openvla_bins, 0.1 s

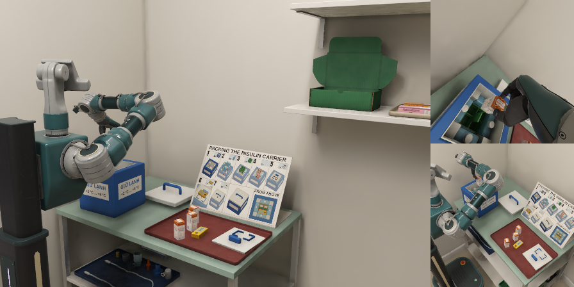R -467 4 1729, 8 98 17, 47 -19 86, 15, tips 16 25 124, 15 66 126, 6 44 64, -10 42 58, -22 41 52. Base. Camera 677, 2 -98 -22

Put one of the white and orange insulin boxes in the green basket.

128 130 129 127 128 128 1 128 128 128 128 128 128 128 128 128 128 128 128 128 128 128 128 128 128
